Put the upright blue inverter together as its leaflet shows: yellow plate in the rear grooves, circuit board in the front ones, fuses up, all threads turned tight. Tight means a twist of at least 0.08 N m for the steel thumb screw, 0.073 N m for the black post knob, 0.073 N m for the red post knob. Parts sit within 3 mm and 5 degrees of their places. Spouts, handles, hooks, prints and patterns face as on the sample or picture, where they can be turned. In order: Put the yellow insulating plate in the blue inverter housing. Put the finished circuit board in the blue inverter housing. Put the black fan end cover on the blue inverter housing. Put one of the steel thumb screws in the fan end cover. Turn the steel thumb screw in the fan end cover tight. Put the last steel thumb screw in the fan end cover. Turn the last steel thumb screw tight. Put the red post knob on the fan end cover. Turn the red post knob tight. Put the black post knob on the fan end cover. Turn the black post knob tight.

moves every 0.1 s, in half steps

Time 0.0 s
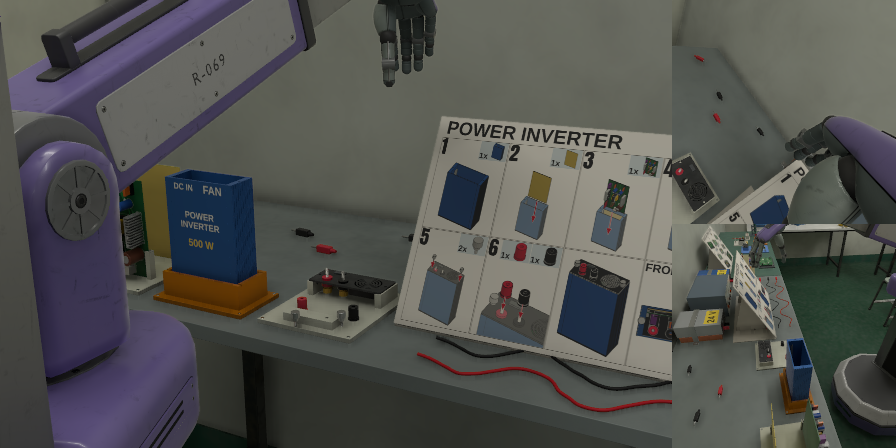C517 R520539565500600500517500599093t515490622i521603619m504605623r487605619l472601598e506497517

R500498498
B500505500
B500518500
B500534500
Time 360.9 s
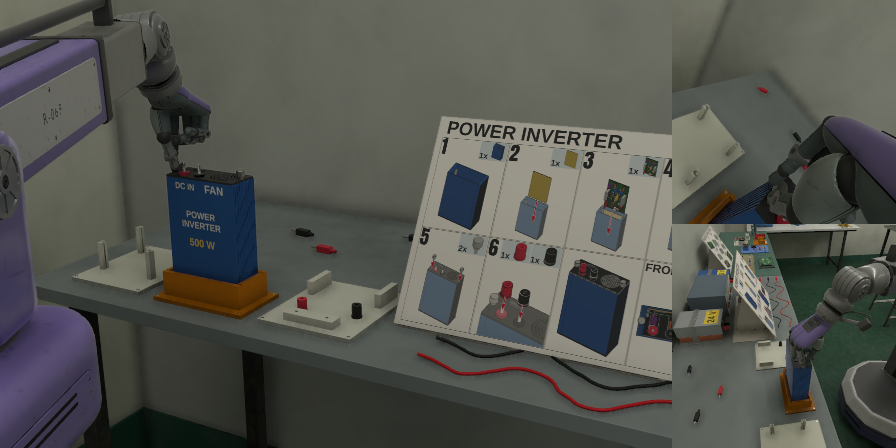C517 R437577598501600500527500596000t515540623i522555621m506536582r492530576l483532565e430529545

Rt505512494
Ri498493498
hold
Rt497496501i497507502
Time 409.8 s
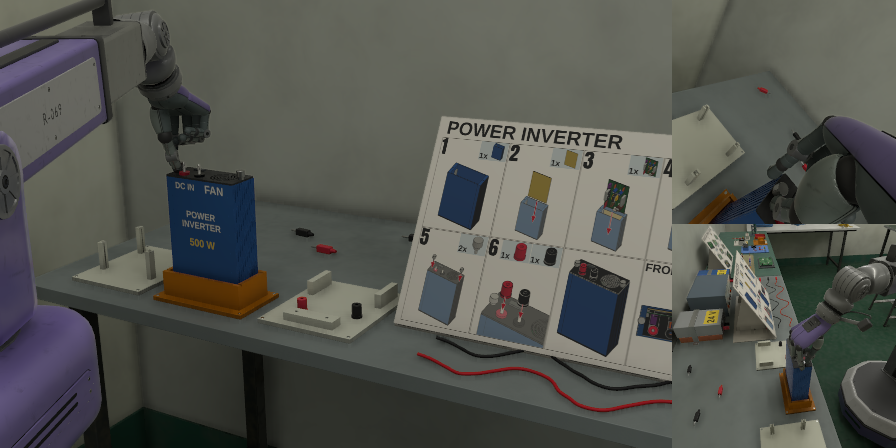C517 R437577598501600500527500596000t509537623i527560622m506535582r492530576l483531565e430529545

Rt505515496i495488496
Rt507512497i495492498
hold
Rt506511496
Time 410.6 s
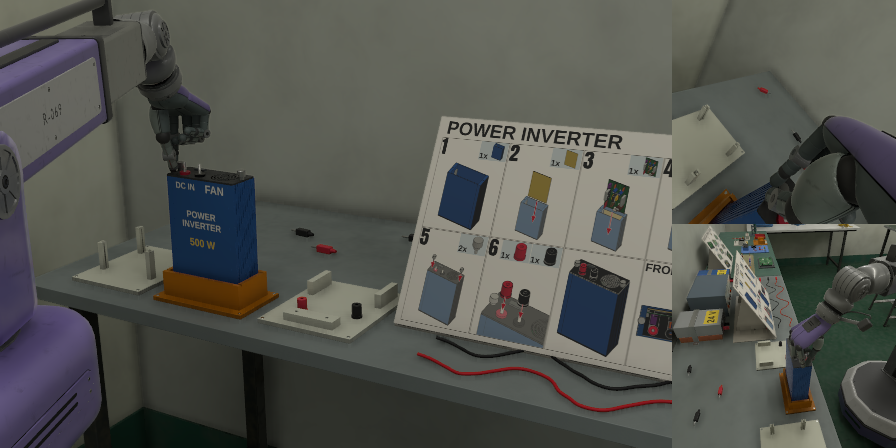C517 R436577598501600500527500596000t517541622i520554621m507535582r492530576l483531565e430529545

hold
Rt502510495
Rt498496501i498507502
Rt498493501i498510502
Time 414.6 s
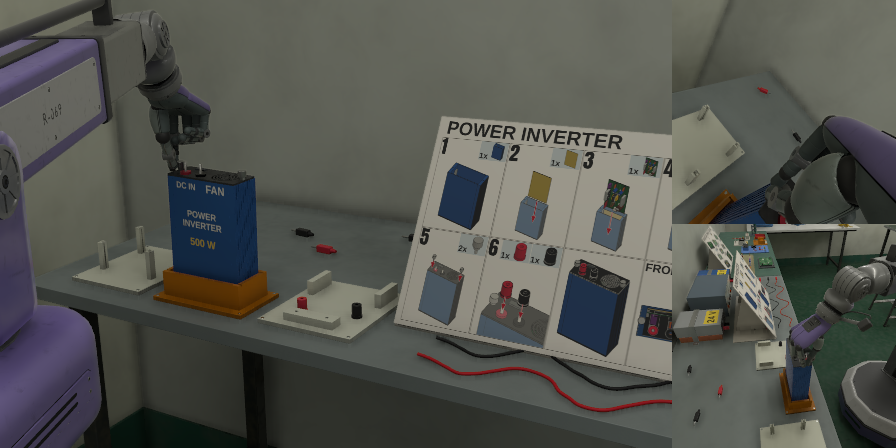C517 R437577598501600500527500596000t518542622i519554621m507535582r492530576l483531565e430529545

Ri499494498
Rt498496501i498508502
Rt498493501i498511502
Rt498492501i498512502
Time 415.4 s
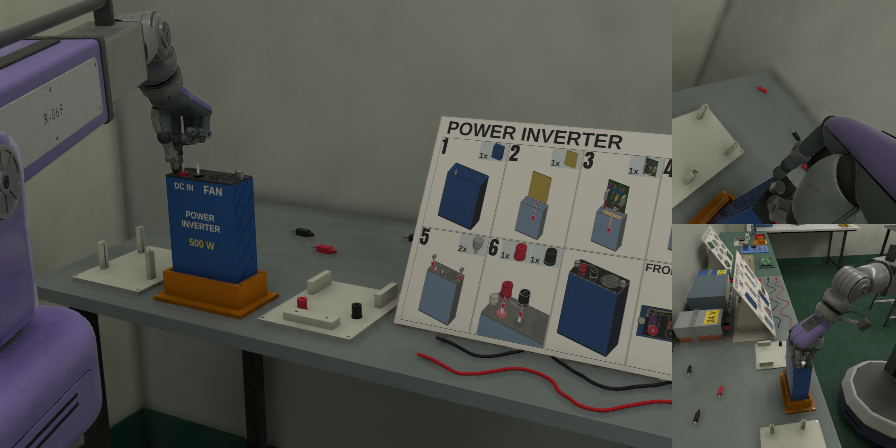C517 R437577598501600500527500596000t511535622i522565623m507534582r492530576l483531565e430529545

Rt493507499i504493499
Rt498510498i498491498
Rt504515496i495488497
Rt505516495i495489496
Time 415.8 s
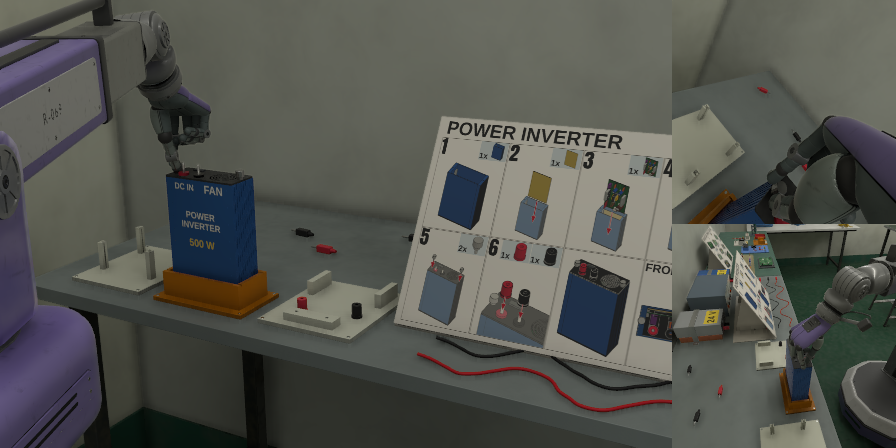C517 R437577598501600500527500596000t510538623i524555621m506536582r492530576l483531565e430529545

Rt506511497i497495498
Rt506511496
Ri498495498
Rt506512495i497494498
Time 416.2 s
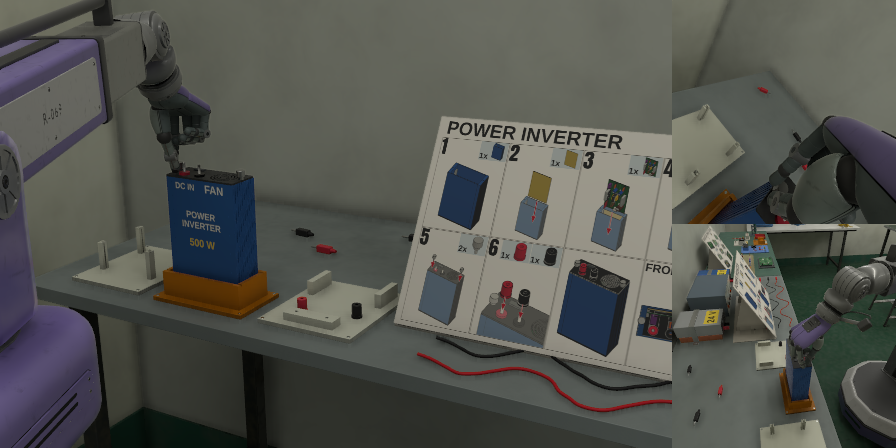C517 R437577598501600500527500596000t513539623i521556621m507536582r492530576l483531565e430529545

Rt506513495i497493498
Rt505512494
Rt503512494i498493497
hold
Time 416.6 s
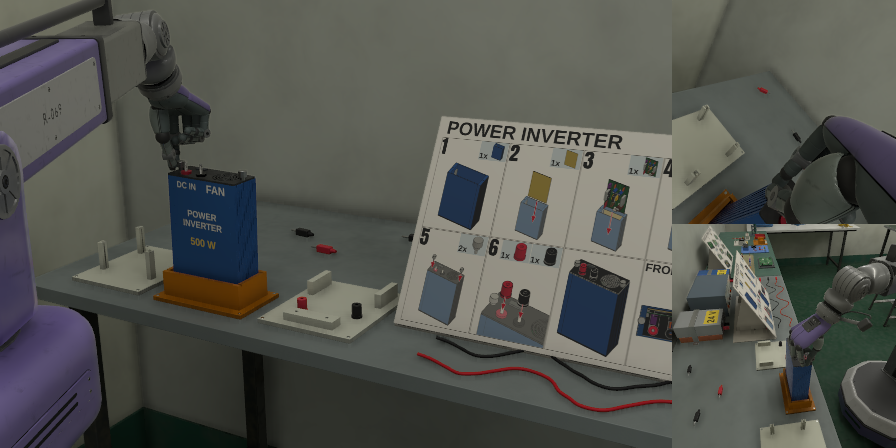C517 R437577598501600500527500596000t519543621i517554620m507535582r492530576l483531565e430529545

Ri500494498
Rt498493501i499509502
Rt497490501i498512502
Rt496491501i499511502
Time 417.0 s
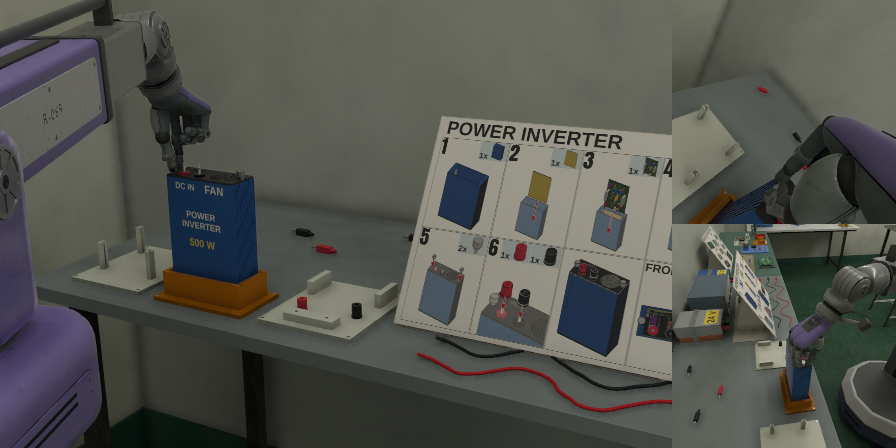C517 R437577598501600500527500596000t517536622i516564622m507534582r492530576l483531565e430529545

Rt493496500i504504501
Rt490502500i509498500
Rt489505500i510495499
Rt491507500i506494499
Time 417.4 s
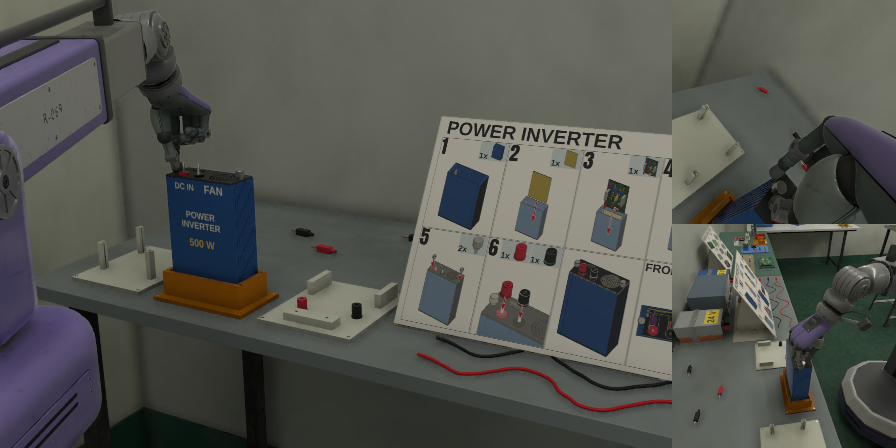C517 R437577598501600500527500596000t510536623i526562622m507534582r492530576l483531565e430529545

Rt496509499i501493499
Rt502513497i496489498
Rt506516496i495488497
Rt507512497i497494498
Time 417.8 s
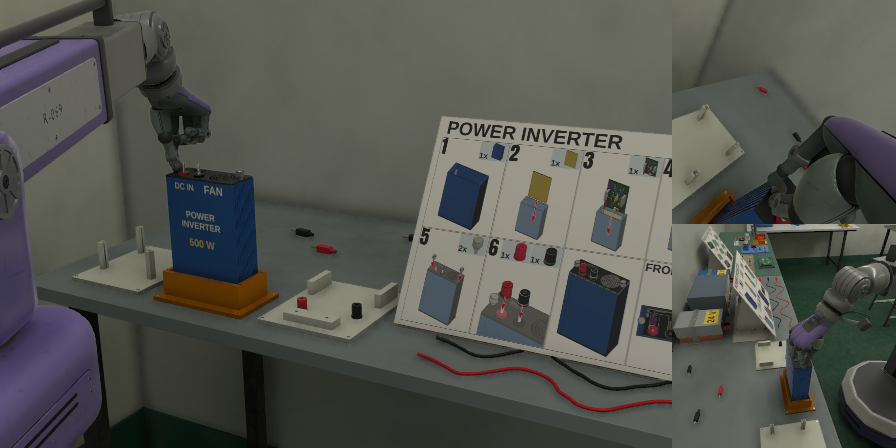C517 R437577598501600500527500596000t511538624i523554621m506536582r492530576l483531565e430529545

Ri498495498
Rt506512495i498495498
Rt506512495i497494498
Rt506513494
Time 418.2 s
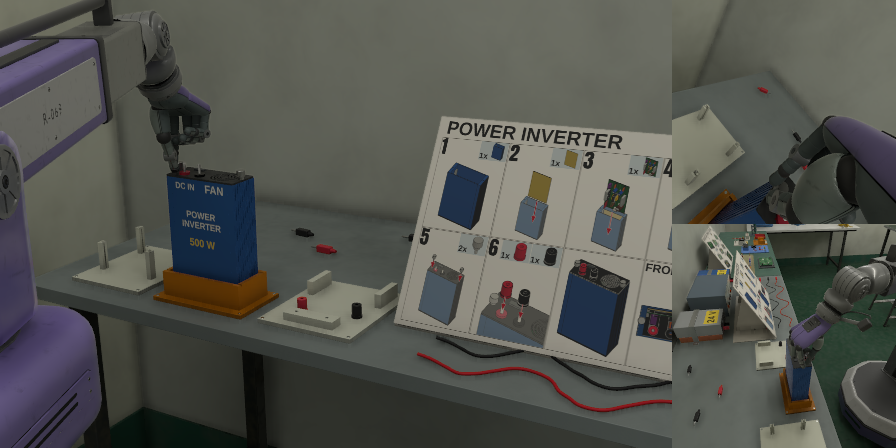C517 R437577598501600500527500596000t516540623i521555621m507535582r492530576l483531565e430529545

Ri497493497
Rt503511494i497492497
Rt501510495
hold
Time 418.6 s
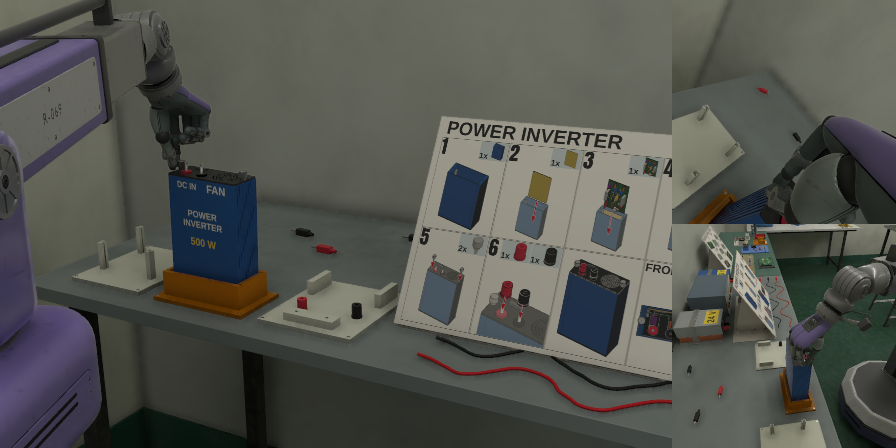C517 R437577598501600500527500596000t519543621i517554620m507535582r492530576l483531565e430529545

Rt498495501i499508502
Rt497492501i498511502
Rt497492501i498511502
Rt495495500i502505501
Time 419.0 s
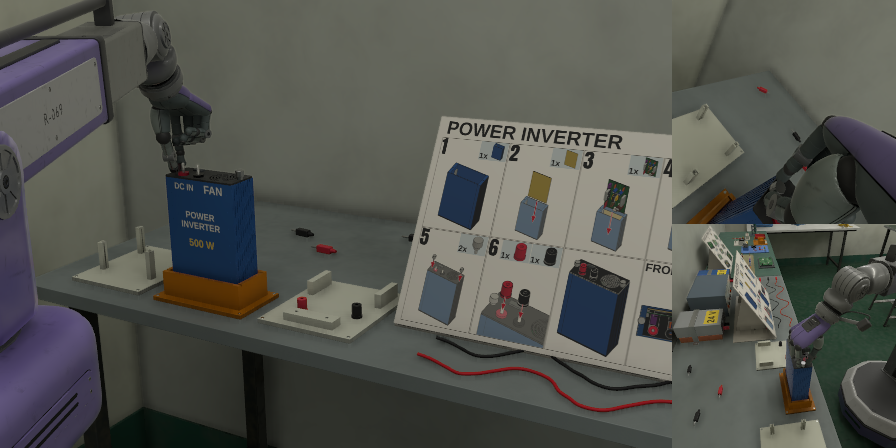C517 R437577598501600500527500596000t516535622i515565623m507534582r492530576l483531565e431529545

Rt491500500i507500501
Rt489504500i511496500
Rt490506500i509495499
Rt494507499i503494498
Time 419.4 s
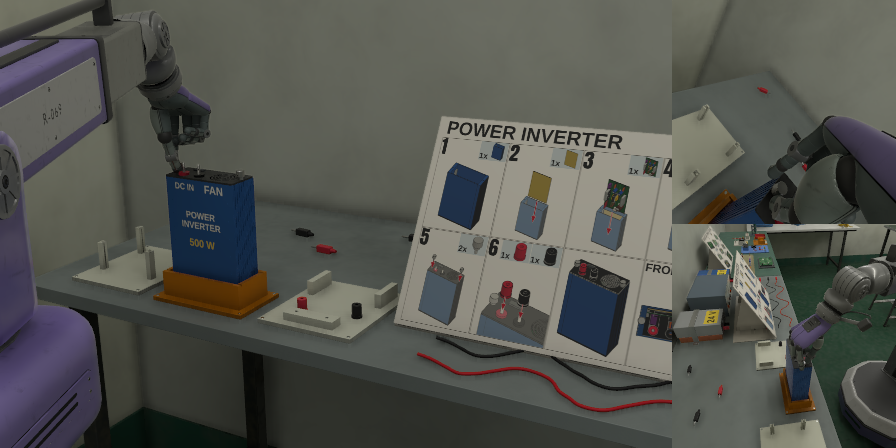C517 R437577598501600500527500596000t509536623i527561622m506535582r492530576l483531565e430529545

Rt500511498i498491498
Rt505515496i495488497
Rt507512497i496492498
hold
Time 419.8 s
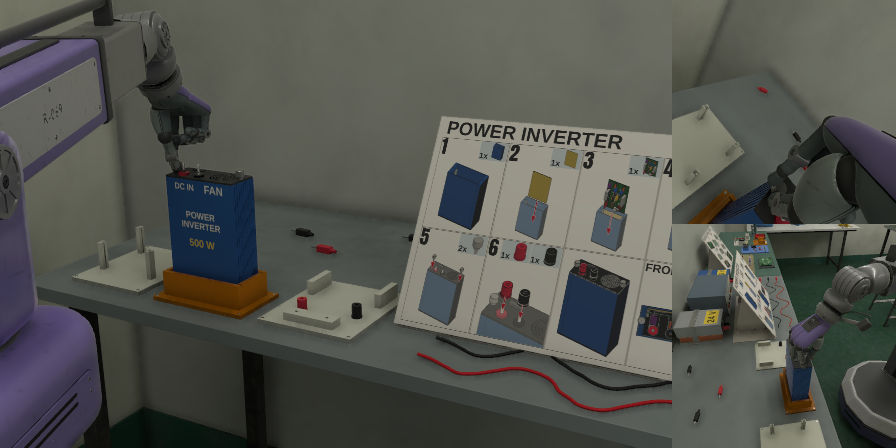C517 R437577598501600500527500596000t512538624i523554621m506536582r492530576l483531565e430529545

Rt505511496i497495498
Rt505512495
Rt506513495i497494498
Rt506513494
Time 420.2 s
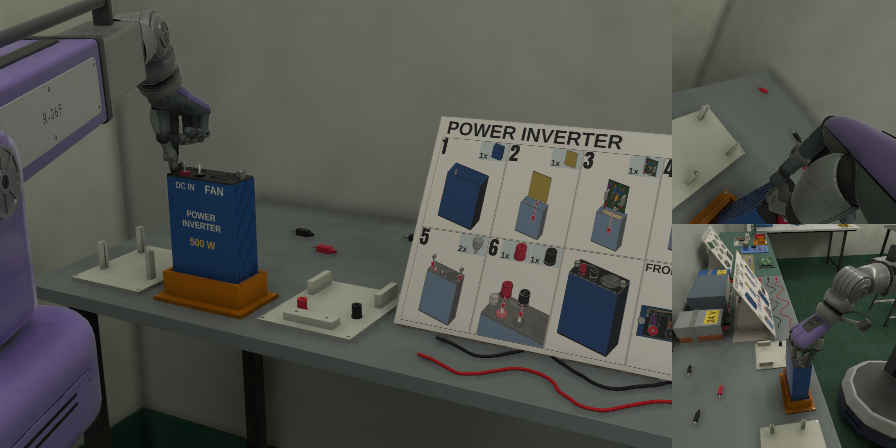C517 R436577598501600500527500596000t516540623i521555621m507535582r492530576l483531565e430529545

Ri497493497
hold
Rt501510495
Rt498509496
Rt498503498i500499500
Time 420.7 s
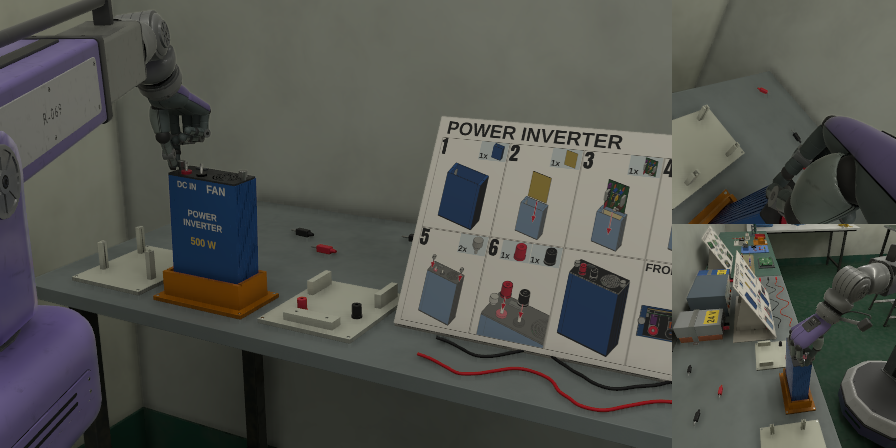C517 R437577598501600500527500596000t518543621i517554620m506535582r492530576l483531565e430529545

Rt498494500i498508502
Rt498491501i498511502
hold
hold
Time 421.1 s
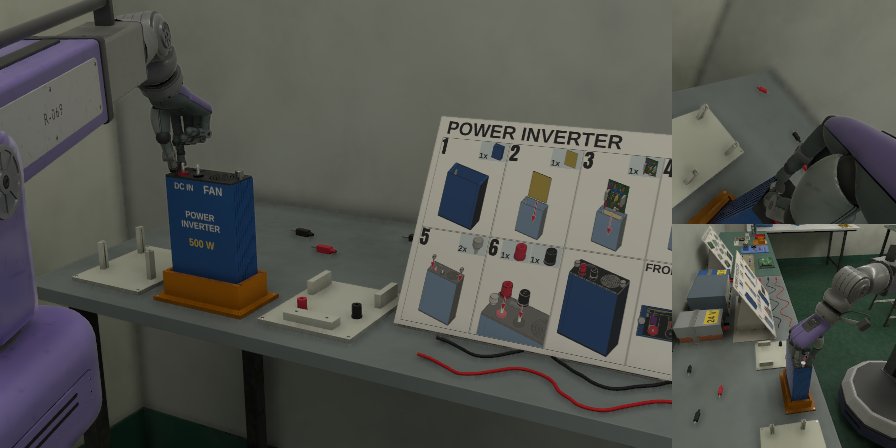C517 R437577598501600500527500596000t516535622i515565622m507534582r492530576l483531565e431529545

Rt498498500
Ri501501500
Rt501500500i500499500
Rt500499500m500501503r500501502l500500504
Rt500498500l499501506
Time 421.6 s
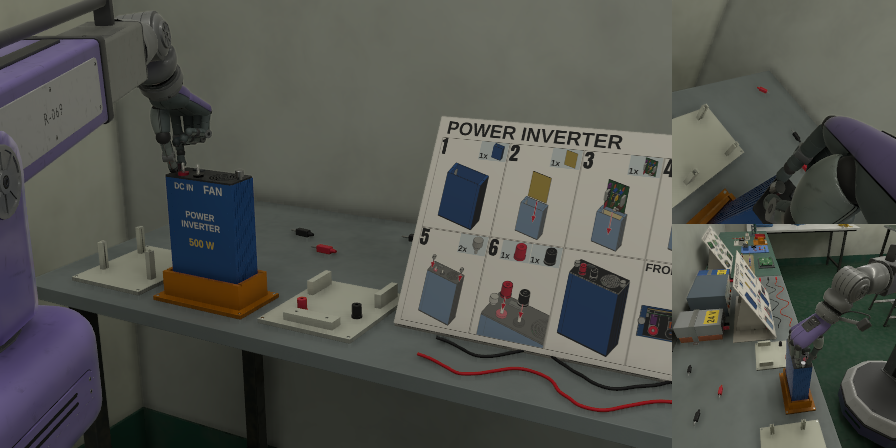C517 R437577598501600500527500596001t516533622i515564622m507535584r492530577l483531567e431529545

Rt499500500i499504500m500502504
Rt499504500i500501500
Ri500499500
Rt500504500i500499500
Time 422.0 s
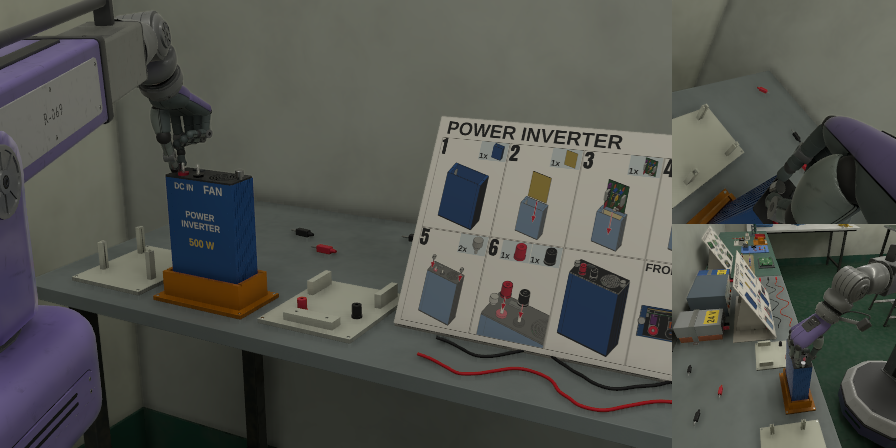C517 R437577598501600500527500596000t515536622i515565623m507536586r492531578l482532570e430529545

Rt500503500i500499500
Rt500503500i500498500
Rt500498500i500499500
Rt500498500i500498500
Ri500496499
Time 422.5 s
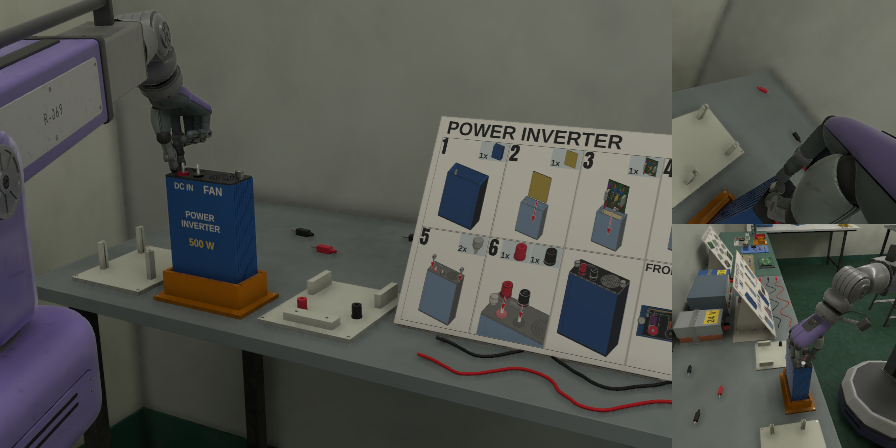C517 R437577598501600500527500596000t515536622i516564622m507536587r492531578l482532570e430529545

Ri501495499
Rt500501500i500499500
Rt501505498i501496499m500499499r500500499l501500499
Rt501508497i501492498m500498496r500499496l501499496
Rt501506498i501495499l502499496
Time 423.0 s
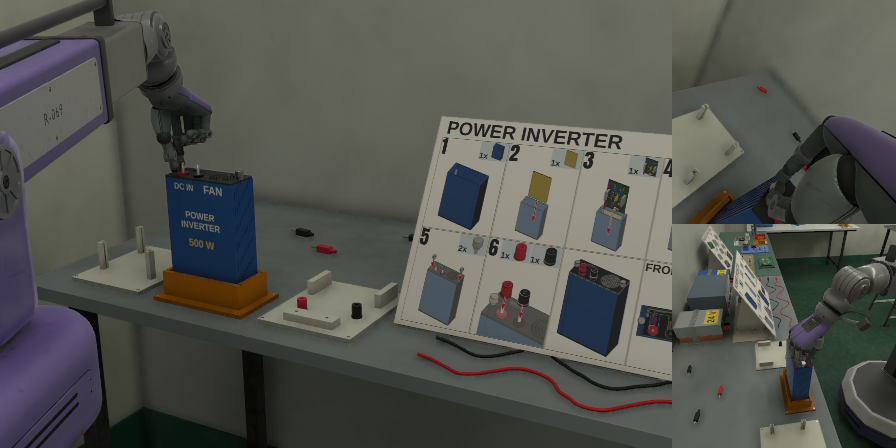C517 R437577598501600500527500596000t515537621i516561622m507535584r492531576l482532568e430529545

Rm500498496r500499496l501499496
Ri501495499m500498496r500499496l501499496
Rm500498496r500499496l501499496
Ri501494499m500499496r500499496l501500497
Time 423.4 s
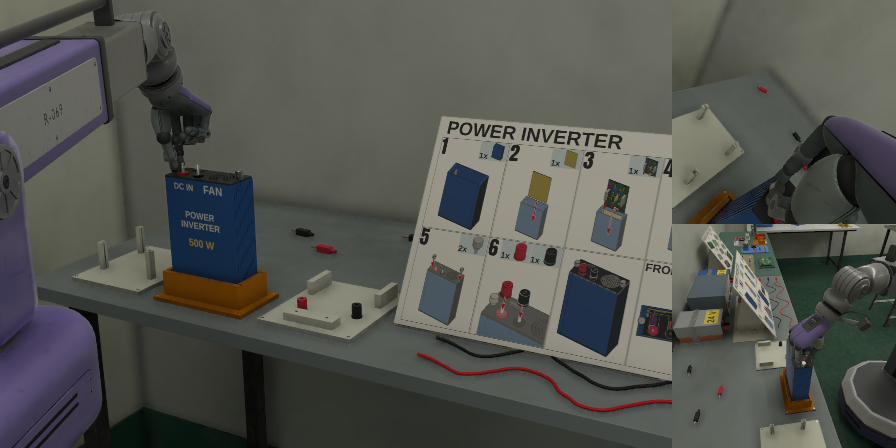C517 R437577598501600500527500596000t515537621i516561622m507533580r492529571l483530563e430529545

Rt501506498m500499496r500499496l501500497
Rm500499496r500499496
Rt501508498i501492498m500499496r500500496l500500498
Rt501509497m500500497
Rm500500497r499500497l500501498
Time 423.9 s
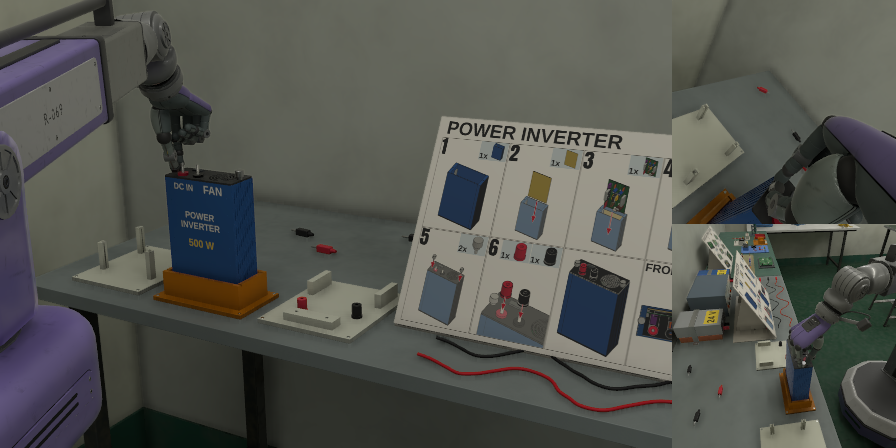C517 R437577598501600500527500596000t515538622i517561622m507532573r492529567l483531559e430529545

Ri501492498m500500497r499500497
Rt501509497i501491498m500500497r500500497
Rr500500497
Rl501500500
Ri501491498m500500502r500500502l500500501
Rt500498499i500502500m500500504r500500504l500500503
Rt499496500i500505501m500501505r500501504l500500504
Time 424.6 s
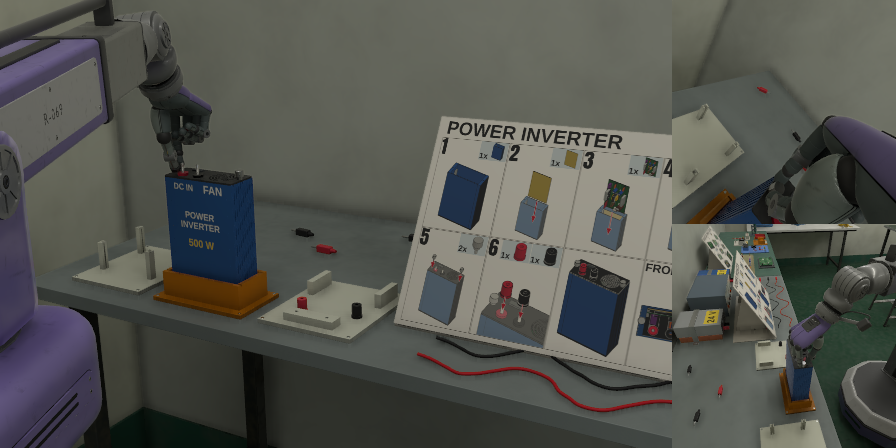C517 R437577598501600500527500596000t515537622i517561622m507532573r492528566l483531558e430529545

Rt496497500i504504501m500501504r500501504
Rt492500500i508501500m500501503r500501503l500501503
Rt490504500i510496499m500501503r500500503
Rt490506500i508495499l500500502
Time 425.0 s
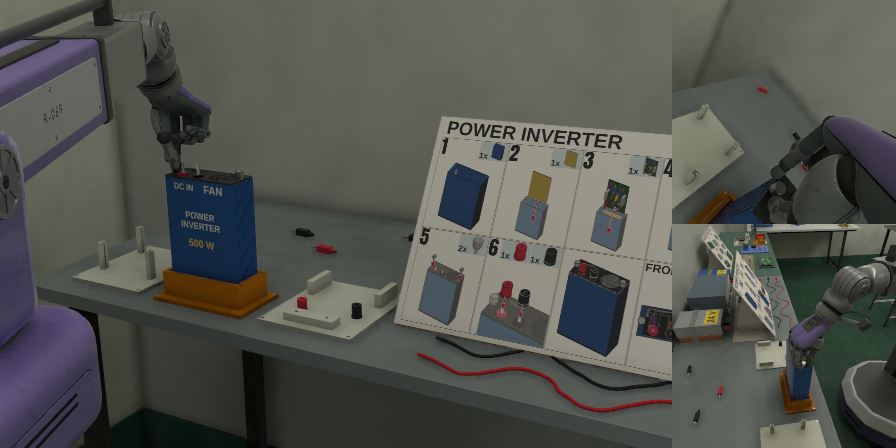C517 R437577598501600500527500596000t510535622i525563622m507533577r492530571l482532562e430529545

Rt495507499i502494499m500501502r500500502l500500502
Rt501510498i497491498m500500502
Rt505513497i494488497r499501502
Rt508510498i496492498l500500501
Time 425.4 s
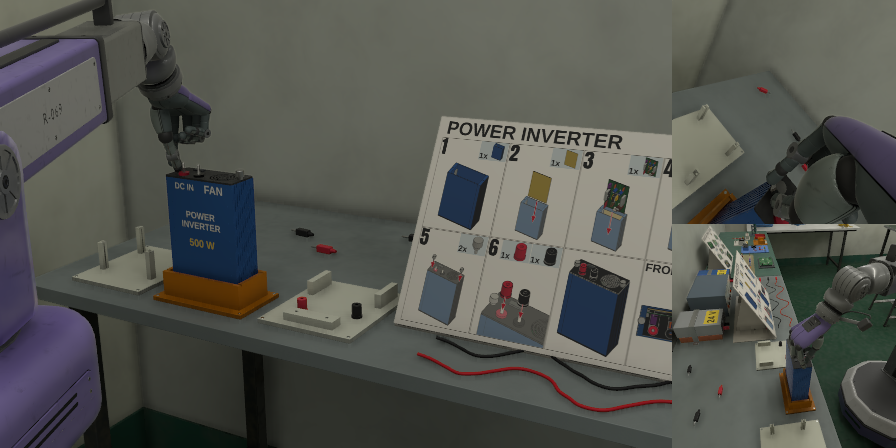C517 R437577598501600500527500596000t510539623i525554621m507535579r492530573l482532564e430529545

Ri497495498m500499502
Rt506510496i497495498
Rt506511495i497494498
Ri497494498
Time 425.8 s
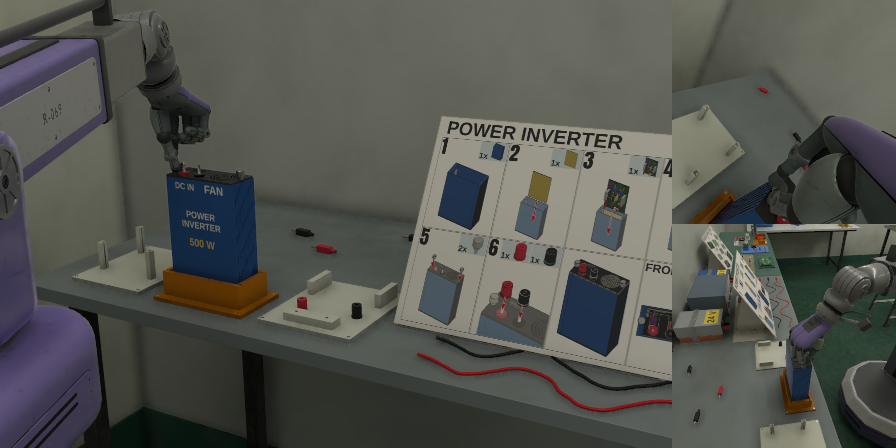C517 R437577598501600500527500596000t514540623i522555621m507535579r491530574l482532564e430529545

Rt505511494i497493497r500500501
Rt504511494i497493497m500500502l500500501
hold
Ri499494498
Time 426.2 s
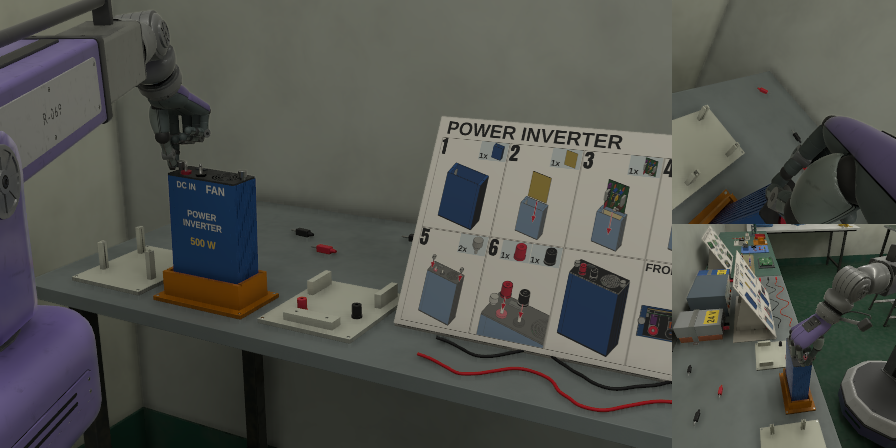C517 R437577598501600500527500596000t519542620i518553620m507534581r491530575l482532565e430529545

Rt499495501i498508502
Rt499492501i498511502
Rt499491501i498512502
Rt497494501i500506501
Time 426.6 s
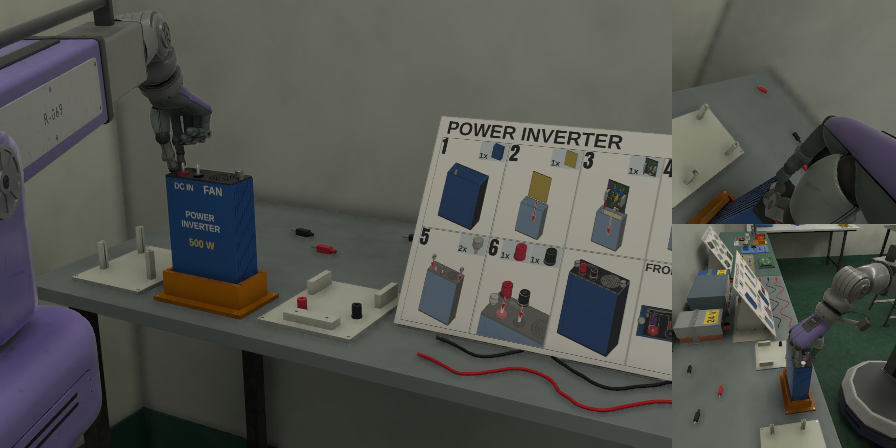C517 R437577598501600500527500596000t517534621i516565622m507534581r491530575l482532565e430529545

Rt492498501i505501501
Rt488503500i510497499
Rt488506499i511494499
Rt492508499i506493499
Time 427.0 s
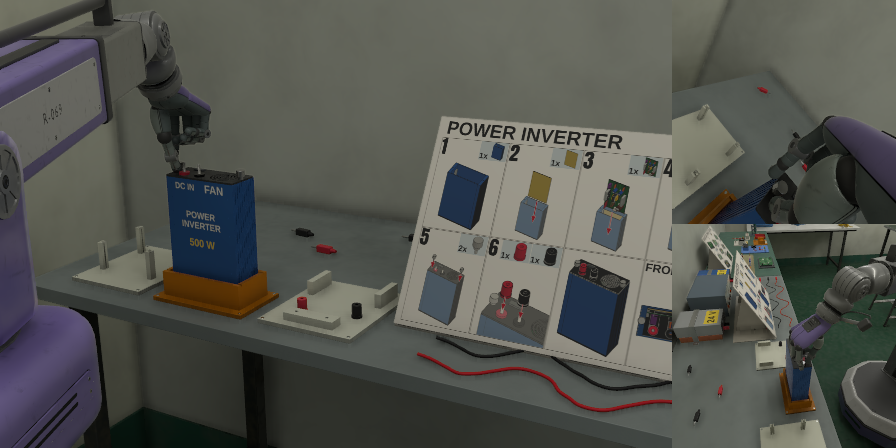C517 R437577598501600500527500596000t509536622i527561622m507534582r491530575l482532565e430529545

Rt498510499i499492499
Rt504513497i495488497
Rt506515496i495488496
Rt507510497i497495498
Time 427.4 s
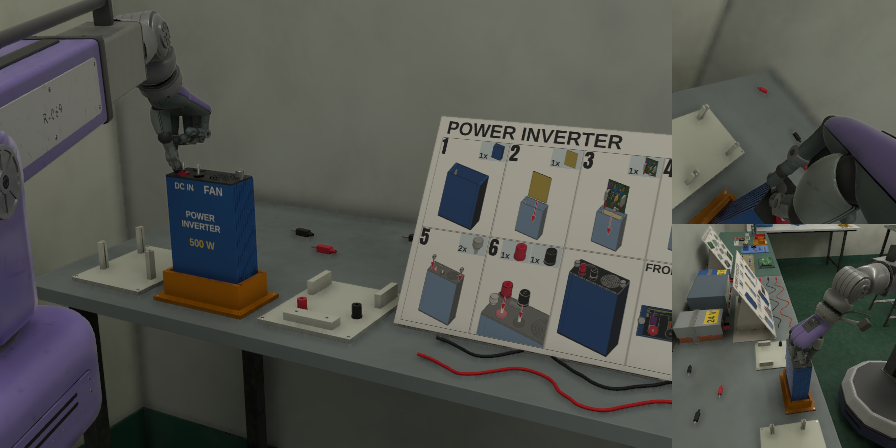C517 R437577598501600500527500596000t511539623i524553621m507536582r491530575l482532565e430529545

Rt506510496i497495498
Rt506511496i497495498
Rt506511495i497494498
Rt506512495i497493498
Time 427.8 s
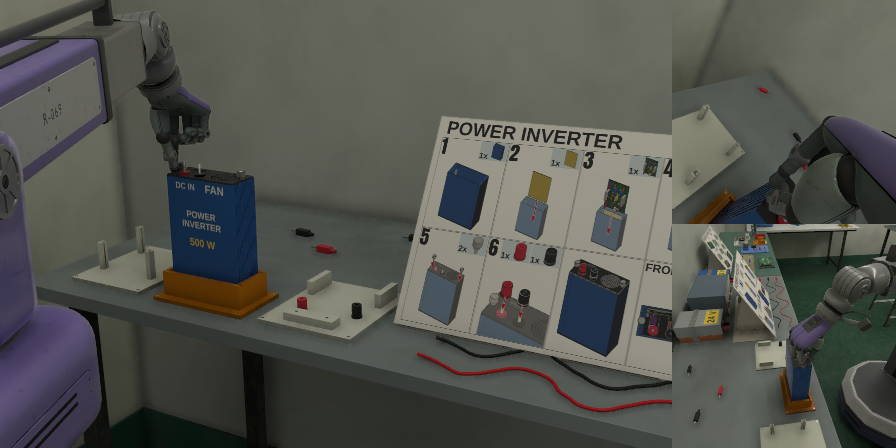C517 R437577598501600500527500596000t516540622i521554621m507535582r491530575l482532565e430529545

Rt504511494i497493497
Rt503511495
Ri499494498
hold
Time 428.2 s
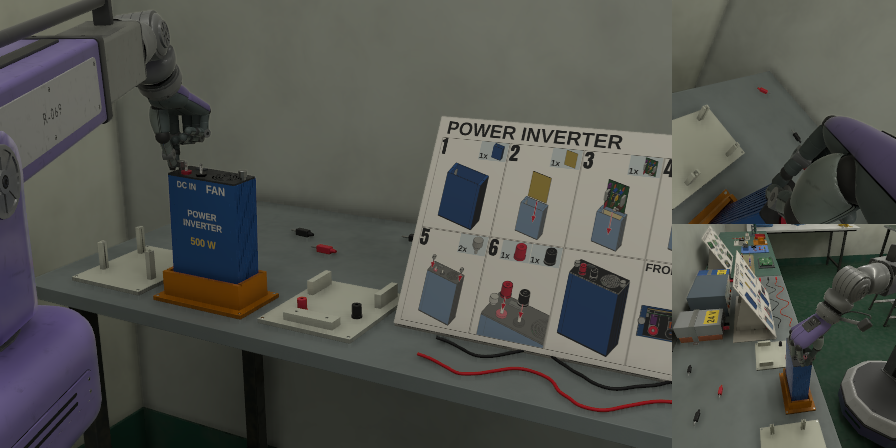C517 R437577598501600500527500596000t518542621i518554620m507535581r491530575l482532565e430529545

Rt499494501i498509502
Rt499491501i497512502
Rt498491501
Rt494495500i503504501
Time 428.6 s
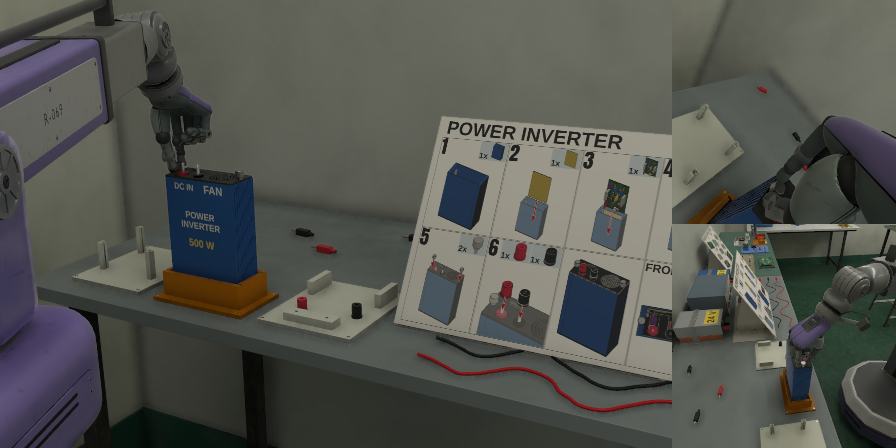C517 R437577598501600500527500596001t517534622i515565623m507534582r491530575l482532565e431529545

Rt489501500i509499500
Rt488505500i512495500
Rt490507500i508494499
Rt496509499i502493499
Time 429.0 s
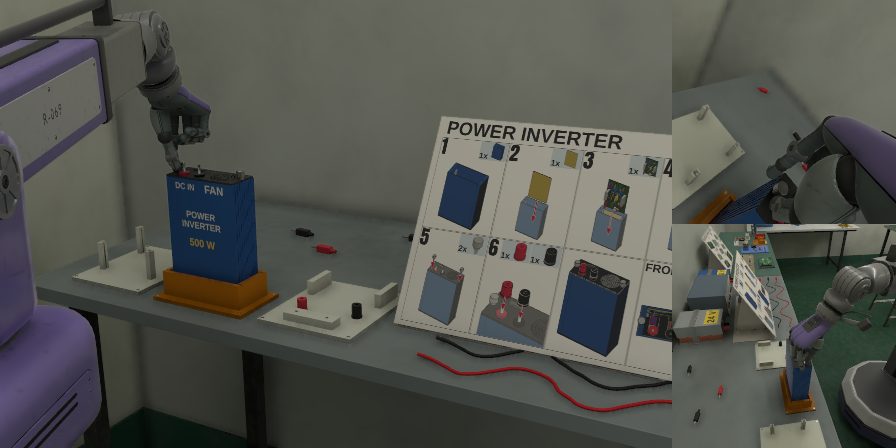C517 R436577598501600500527500596000t509536623i528560622m507535582r491530575l482532565e430529545

Rt502512497i496490497
Rt505515496i494488496
Rt507511497i496493498
hold
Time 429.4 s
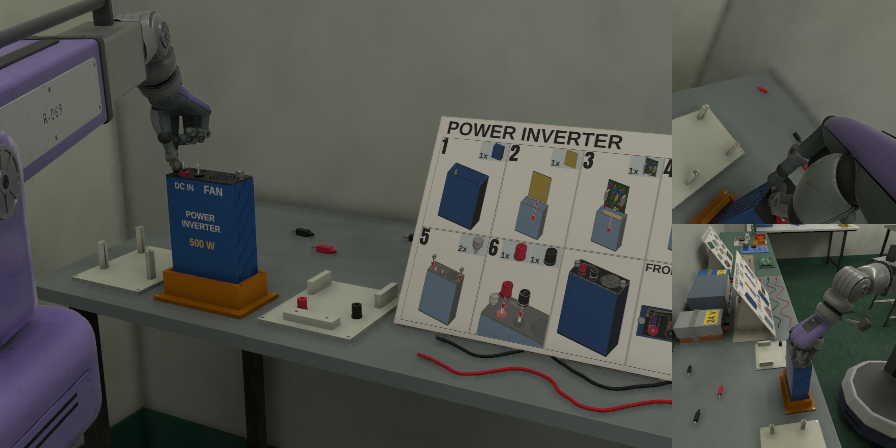C517 R437577598501600500527500596000t512539623i523554621m507536582r491530575l482532565e430529545

Rt506511496i497495498
Rt506511495i497494498
Ri497494498
Rt505512494i497494498
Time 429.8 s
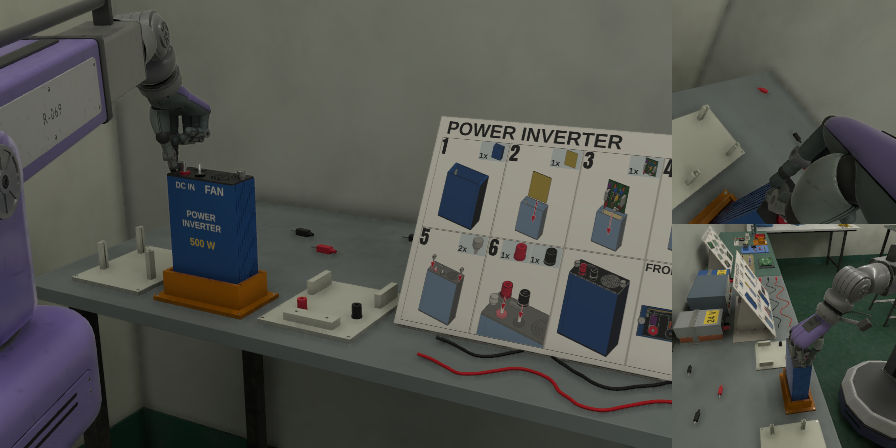C517 R437577598501600500527500596000t517540622i520553621m507535582r491530575l482532565e430529545

hold
Rt502510495i498494498
hold
Rt499495501i498509502
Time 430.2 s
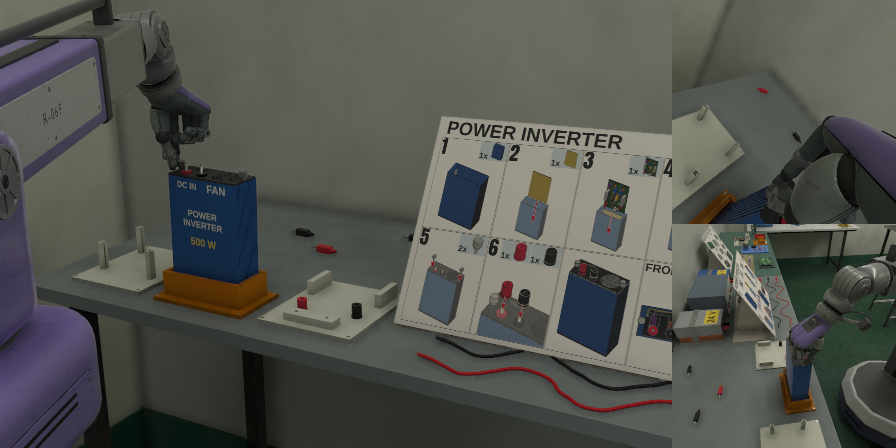C517 R437577598501600500527500596000t518542621i517553620m507535581r491530575l482532565e430529545

Rt499492501i498512503
Rt499492500i498512502
Rt496495500i501506501
Rt491499500i506501500
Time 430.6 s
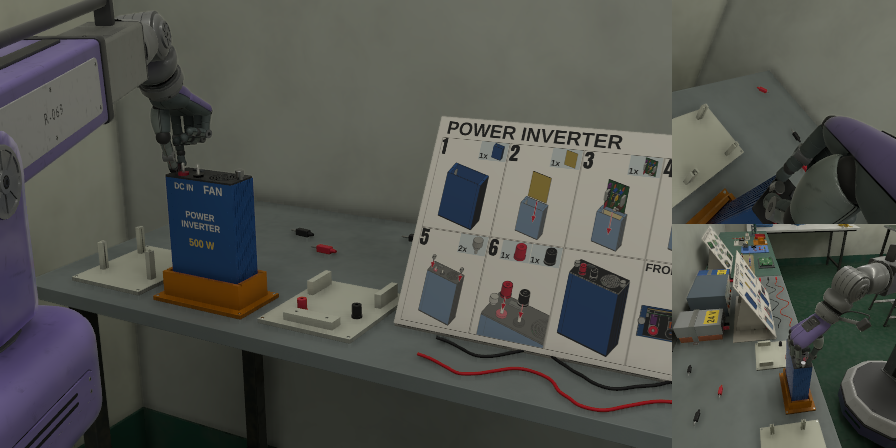C517 R437577598501600500527500596001t515534621i517565623m507534582r491530575l482532565e431529545

Rt488503500i511496499
Rt489506500i511494499
Rt493508499i505493499
Rt499510498i498491498
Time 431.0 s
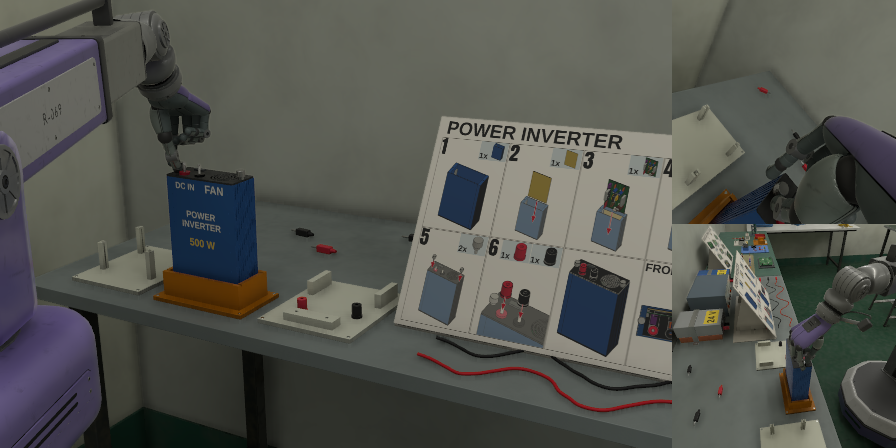C517 R437577598501600500527500596000t509537623i528558622m507535582r491530575l482532565e430529545

Rt505514497i494488497
Rt507511498i495492498
hold
Rt506510496
Rt506511495i497495498
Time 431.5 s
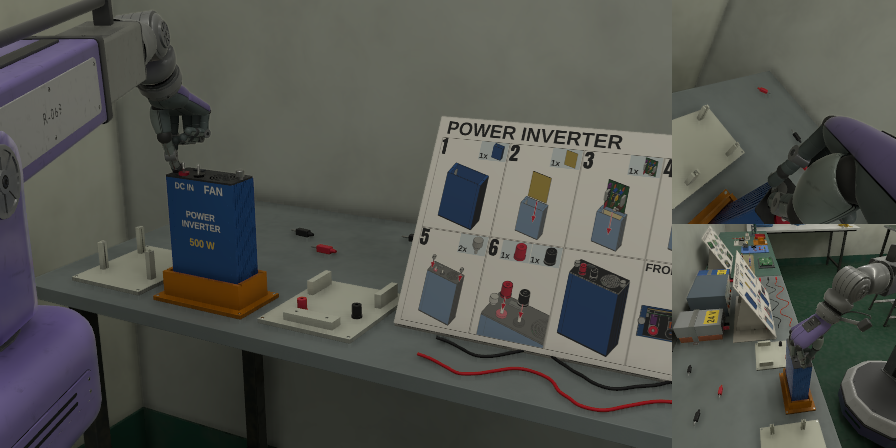C517 R437577598501600500527500596000t512539623i523554621m507536582r491530575l482532565e430529545

Rt507512495i497494498
Rt506512494i497493497
Rt504511495i497493498
Rt502510495
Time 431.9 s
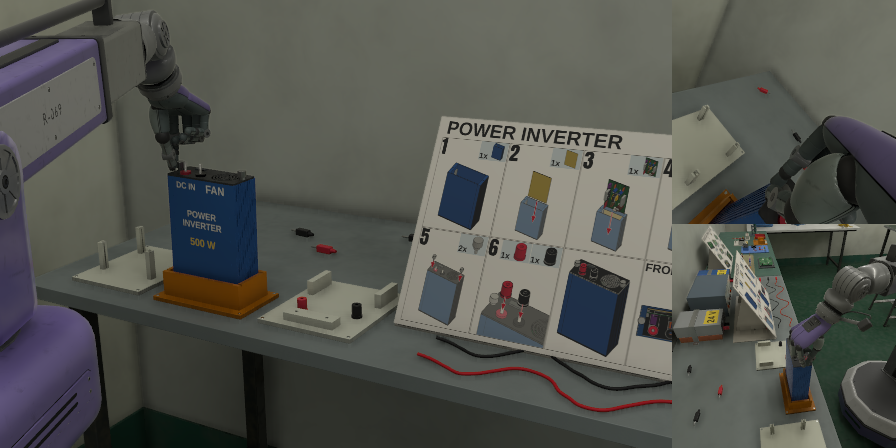C517 R437577598501600500527500596000t518542621i519553620m507535581r491530575l482532565e430529545

hold
Rt499496501i498508502
Rt499493501i498510502
Rt500492501i498512502
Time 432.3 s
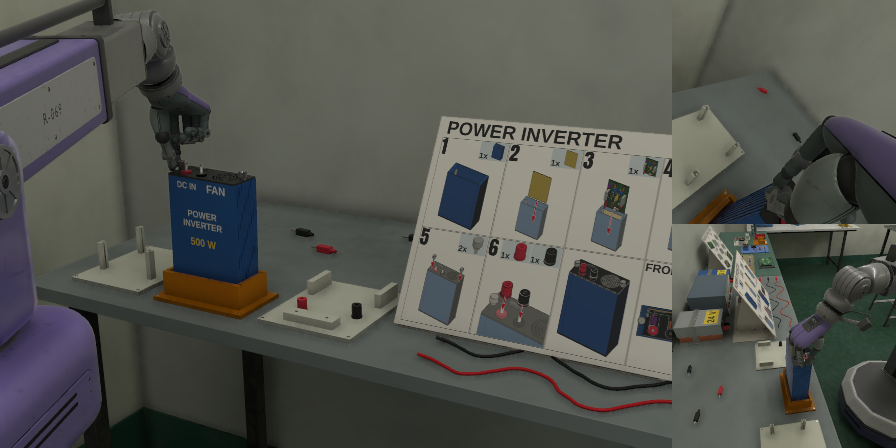C517 R437577598501600500527500596000t518539621i516559622m507535581r491530575l482532565e430529545

Rt498494500
Rt493498500i505502501
Rt488502500i510498500
Rt487505500i511494499
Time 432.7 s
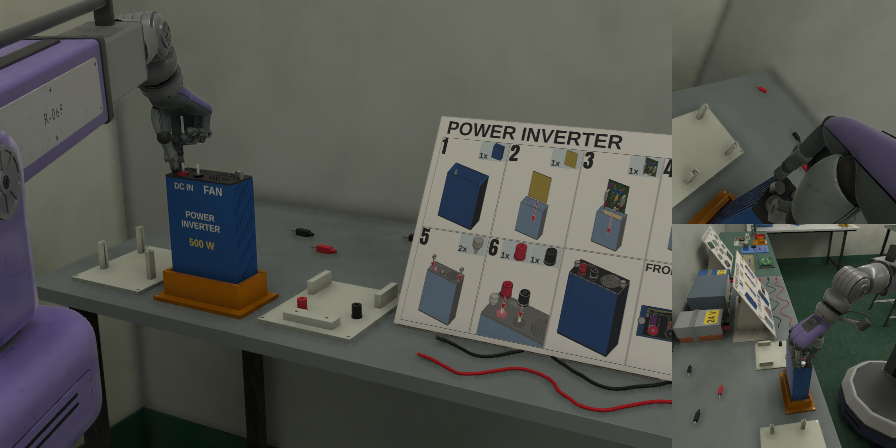C517 R437577598501600500527500596001t512534622i521565623m507534582r491530575l482532565e431529545

Rt492507500i507494499
Rt497509499i501492499
Rt503513497i496489497
Rt506515495i494488496
